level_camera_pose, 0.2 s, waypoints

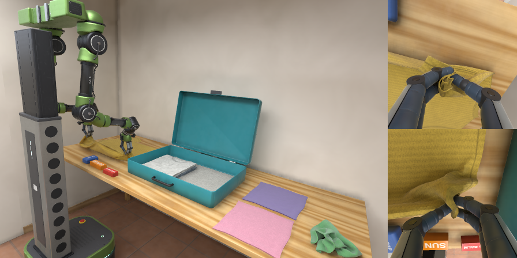R -458 554 1510, 1 100 -1, 87 -1 -50, 0, tips 0 -8 141, 12 7 144, -12 7 144. L -825 500 1706, 1 100 0, -91 1 42, 0, tips 0 5 141, 12 -7 144, -12 -8 144. Base. Camera 636, 1 23 97, 100 -6 0
R385638627501600499587499450000t500500500i500500500m500500500 L294625676501600500409501542000t500500500i500500500m500500500 B500500500

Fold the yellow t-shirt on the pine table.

R387637631t500521488i500482492m500482491 L297622682500600500413500549000t500481488i500518491m500519490
